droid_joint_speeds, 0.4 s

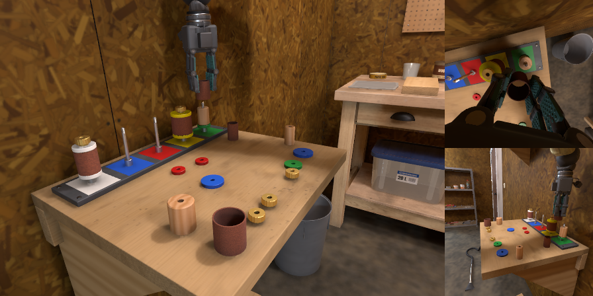R joints 136 39 16 74 -42 -69 56, 837 -557 1038, 0 1 -100, -82 -57 -1, 37. Torso joints 602. Base. Camera 631 208 1165, 19 -91 -37, -98 -19 -4

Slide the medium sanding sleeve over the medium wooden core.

[-0.09, 0.02, 0.02, -0.18, 0.02, -0.06, -0.13, 0.72, 0.001, 0.000, 0.000, 0.000]
